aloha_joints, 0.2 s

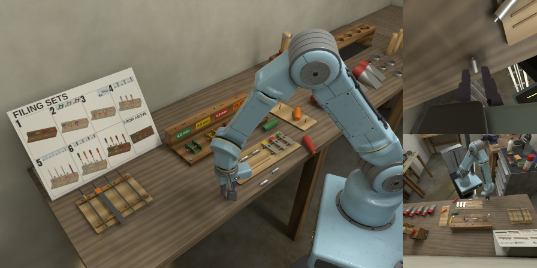R joints -26 34 -12 123 10 28 40, 465 116 35, 0 0 -100, -73 -68 0, 20. Torso joints 478. Camera 260 765 819, 31 -71 -63, -92 -39 -1
[-0.448, 0.591, -0.217, 2.144, 0.168, 0.497, 0.697, 0.27, 0.478]

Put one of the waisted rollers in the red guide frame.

[-0.437, 0.618, -0.204, 2.144, 0.179, 0.474, 0.689, 0.27, 0.478]
